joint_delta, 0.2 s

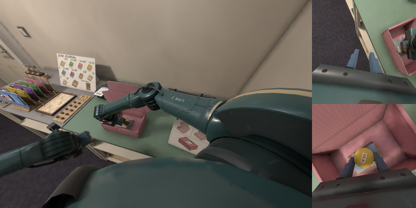R joints 72 -3 -113 46 -112 78 129, 553 -86 52, 17 -43 -89, -93 -37 0, 54. L joints 79 38 -105 120 -138 79 97, 442 128 168, 48 6 -87, 9 -100 -1, 30. Torso joints 506. Base. Head -33 46. Camera 97 -44 635, 58 -38 -72, -55 -84 0

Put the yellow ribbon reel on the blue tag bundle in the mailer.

R496499499494499496498513 B500500500 E501500
